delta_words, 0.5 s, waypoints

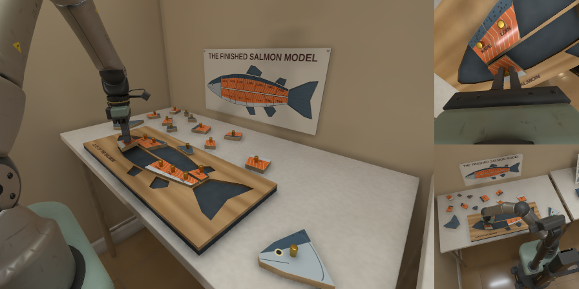R -323 289 700, 0 100 0, 28 0 -96, 12. Base. Camera 1172, -1 42 91, 100 2 0

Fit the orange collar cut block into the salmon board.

R right 1 down 9 near 1 tipaway 0 close 12
